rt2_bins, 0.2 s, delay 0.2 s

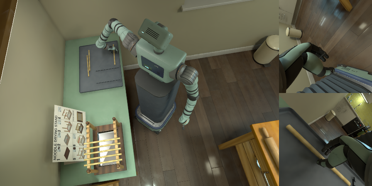R -75 -591 823, 0 0 -100, -69 72 0, 23, tips 12 22 105, 18 58 105, 3 57 106. L 39 353 556, 5 -40 -92, 79 -55 28, 30, tips 13 -18 104, 17 -61 105, 3 -60 105. Base. Camera 620 382 2300, -30 -29 -91, -60 80 -6

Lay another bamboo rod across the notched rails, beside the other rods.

0 128 128 128 128 128 128 181 128 128 128 128 128 128 128 128 128 128 128 128 128 128 128 161 128 128 128 128 128 128 128 128 128 128 128 128
